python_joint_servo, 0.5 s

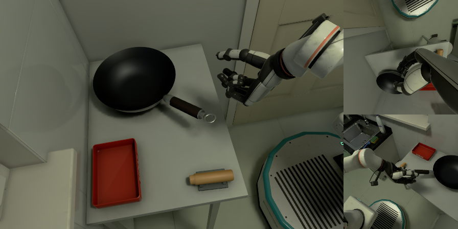R joints 14 -8 127 151 -48 86, 504 -284 1046, 48 -84 -27, -14 23 -96, 42, tips 21 35 177, 33 98 178, 9 98 178, -14 57 94, -31 56 85. Torso joints 465. Base. Camera 772 171 1611, -12 -53 -84, -94 33 -8
arm.servo_j([0.246, -0.144, 2.216, 2.632, -0.840, 1.499])
arm.gripper.move(0.042)
arm.move_thumb(0.021, 0.035, 0.177)
arm.move_index(0.033, 0.098, 0.178)
arm.move_middle(0.009, 0.098, 0.178)
arm.move_ring(-0.014, 0.057, 0.094)
arm.move_little(-0.031, 0.056, 0.085)
torso.move(0.465)
base.move(0.000, 0.000, 0.000)

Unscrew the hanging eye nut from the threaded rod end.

arm.move_thumb(0.022, 0.035, 0.177)
arm.move_index(0.034, 0.099, 0.178)
arm.move_ring(-0.014, 0.058, 0.093)
arm.move_little(-0.030, 0.055, 0.085)
base.move(0.019, -0.008, 0.000)
